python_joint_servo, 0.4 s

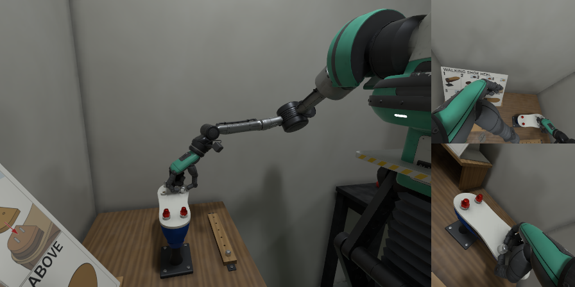R joints 2 51 -11 92 54 -50 -6, 468 -387 167, -2 -1 -100, 98 22 -2, 13, tips 17 27 106, 17 67 107, 6 43 73, -10 41 64, -22 40 57. L joints 71 18 -25 100 57 -105 85, 498 30 646, -4 -73 -68, -93 -22 29, 96, tips 15 12 123, 21 -106 124, 4 -106 125, -13 -107 122, -28 -104 102. Torso joints 428. Base. Camera 514 262 494, -23 -94 -24, -97 23 2
right.servo_j([0.042, 0.898, -0.185, 1.611, 0.939, -0.864, -0.098])
right.gripper.move(0.013)
right.move_thumb(0.017, 0.027, 0.106)
right.move_index(0.017, 0.067, 0.107)
right.move_middle(0.006, 0.043, 0.073)
right.move_ring(-0.010, 0.041, 0.064)
right.move_little(-0.022, 0.040, 0.057)
left.servo_j([1.232, 0.313, -0.436, 1.739, 0.990, -1.841, 1.490])
left.gripper.move(0.096)
left.move_thumb(0.015, 0.012, 0.123)
left.move_index(0.021, -0.106, 0.124)
left.move_middle(0.004, -0.106, 0.125)
left.move_ring(-0.013, -0.107, 0.122)
left.move_little(-0.028, -0.104, 0.102)
torso.move(0.428)
base.move(0.000, 0.000, 0.000)

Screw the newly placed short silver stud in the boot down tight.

right.servo_j([0.364, 0.860, -0.328, 1.219, 1.505, -1.190, -1.213])
right.gripper.move(0.012)
right.move_thumb(0.017, 0.030, 0.106)
right.move_index(0.018, 0.064, 0.107)
right.move_middle(0.006, 0.044, 0.074)
right.move_ring(-0.010, 0.041, 0.066)
right.move_little(-0.022, 0.040, 0.059)
left.servo_j([1.232, 0.313, -0.436, 1.738, 0.990, -1.841, 1.489])
